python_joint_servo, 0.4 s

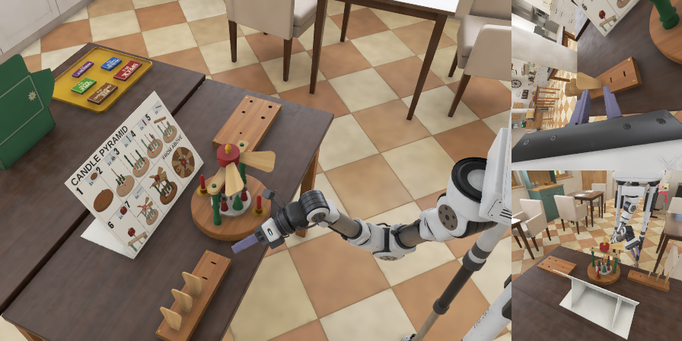R joints 45 22 -63 133 -152 78 53, 727 195 140, 68 54 -49, 10 -73 -68, 24. Torso joints 603. Base. Camera 418 778 1146, 28 -62 -73, -91 -41 0
arm.servo_j([0.778, 0.384, -1.103, 2.326, -2.645, 1.368, 0.923])
arm.gripper.move(0.024)
torso.move(0.603)
base.move(0.000, 0.000, 0.000)

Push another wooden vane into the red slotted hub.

arm.servo_j([0.460, 0.747, -0.983, 2.086, -2.445, 1.596, 1.142])
